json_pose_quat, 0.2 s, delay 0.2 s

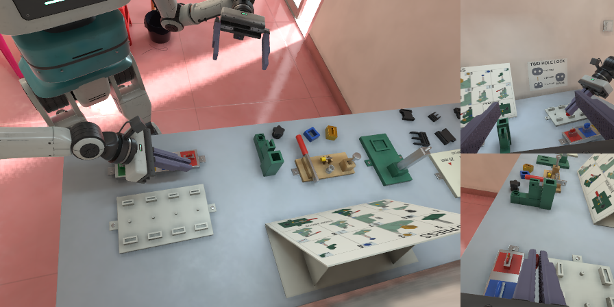R 518 60 865, 34 70 -63, 90 -43 1, 6. L 398 318 1025, 76 -64 -7, -64 -77 7, 128. Base. Camera 799 -139 1538, -31 41 -86, 61 77 15
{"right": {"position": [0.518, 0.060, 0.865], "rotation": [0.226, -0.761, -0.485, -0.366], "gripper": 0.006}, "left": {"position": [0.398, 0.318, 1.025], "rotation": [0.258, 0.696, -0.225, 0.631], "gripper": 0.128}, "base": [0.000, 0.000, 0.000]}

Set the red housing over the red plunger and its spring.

{"right": {"position": [0.477, 0.097, 0.859], "gripper": 0.000}, "left": {"rotation": [0.258, 0.696, -0.226, 0.631]}}
